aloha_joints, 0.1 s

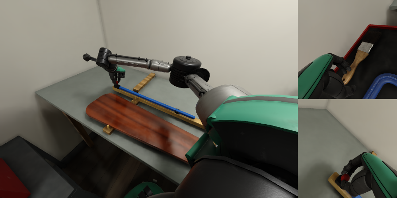R joints 93 38 -88 78 47 -88 94, 655 -260 82, 7 1 -100, 62 -78 4, 11, tips 14 31 124, 24 56 126, 6 58 125, -10 43 56, -22 41 51. L joints 92 76 -72 66 91 -64 -12, 561 574 161, 0 -1 -100, -100 -1 0, 37, tips 15 -21 125, 24 -72 126, 7 -73 125, -10 -40 66, -22 -39 59. Torso joints 240. Base. Head -39 36. Camera 124 -55 438, 54 -51 -67, -63 -77 8
[1.609, 1.329, -1.264, 1.148, 1.589, -1.125, -0.202, 0.38, 0.015, -0.021, 0.125, 0.024, -0.072, 0.126, 0.007, -0.073, 0.125, -0.010, -0.040, 0.066, -0.022, -0.039, 0.059, 1.624, 0.665, -1.530, 1.370, 0.823, -1.528, 1.647, 0.12, 0.014, 0.031, 0.124, 0.024, 0.056, 0.126, 0.006, 0.058, 0.125, -0.010, 0.043, 0.056, -0.022, 0.041, 0.051, 0.240, 0.000, 0.000, 0.000, -0.689, 0.633]

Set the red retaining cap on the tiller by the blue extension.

[1.609, 1.329, -1.265, 1.148, 1.589, -1.125, -0.202, 0.39, 0.016, -0.020, 0.125, 0.024, -0.073, 0.126, 0.007, -0.073, 0.125, -0.010, -0.040, 0.066, -0.021, -0.039, 0.059, 1.619, 0.667, -1.531, 1.367, 0.820, -1.522, 1.646, 0.00, 0.014, 0.038, 0.122, 0.023, 0.052, 0.124, 0.006, 0.055, 0.123, -0.011, 0.042, 0.056, -0.021, 0.041, 0.052, 0.240, 0.000, 0.000, 0.000, -0.687, 0.633]
